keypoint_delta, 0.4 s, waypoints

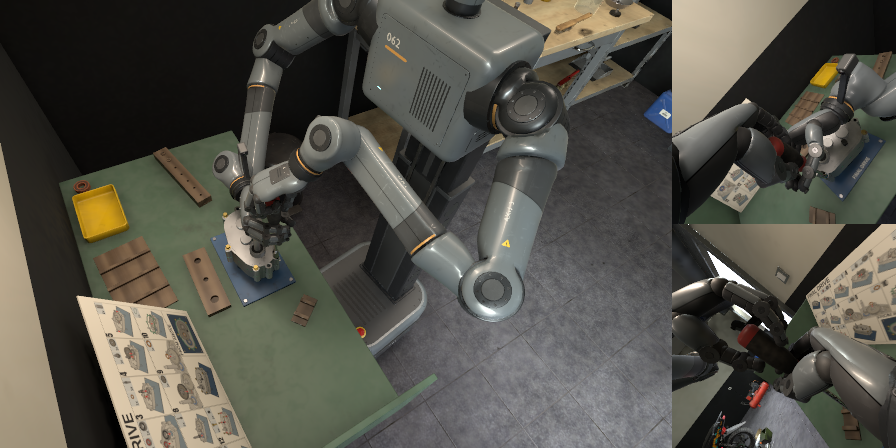R -33 718 486, 93 -1 -37, -37 1 -93, 4, tips 17 37 123, 24 57 124, 6 57 125, -14 57 121. L -62 669 496, 1 100 0, 98 0 21, 28, tips 17 -23 123, 25 -68 125, 6 -68 125, -13 -40 67. Base. Camera 1807, 8 82 57, 99 -10 0

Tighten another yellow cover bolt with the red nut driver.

R501500500499500500499500500t499501501i500499500m500500500r500500500 L501499499477500472522500529t500494499i500504499m500504499r500500499 B500500500
